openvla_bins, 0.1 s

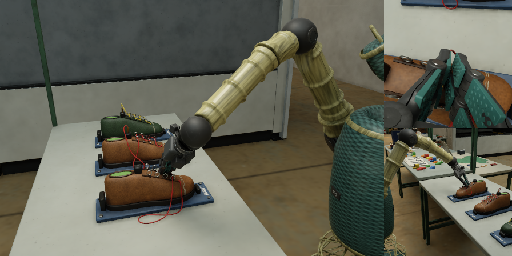R -87 124 1059, -43 49 76, 90 23 36, 6. Camera 1426, -1 -94 -35

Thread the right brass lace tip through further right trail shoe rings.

128 128 128 127 127 128 0
